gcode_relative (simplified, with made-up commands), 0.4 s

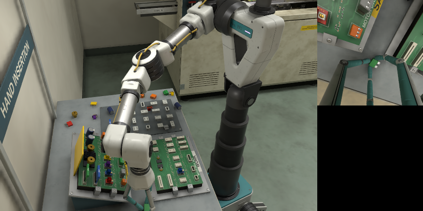R 552 210 6, -1 1 -100, -93 38 1, 21, tips 0 -6 198, 21 11 200, -18 10 200. Base. Camera 758 748 892, -35 -71 -61, -89 45 -1

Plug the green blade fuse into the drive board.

G91 G1 X0.0 Y0.0 Z0.0 A0.0 B0.0 C0.0 S4.5
M100 (thumb) 0.0 2.3 0.0
M100 (middle) 1.2 0.1 0.0
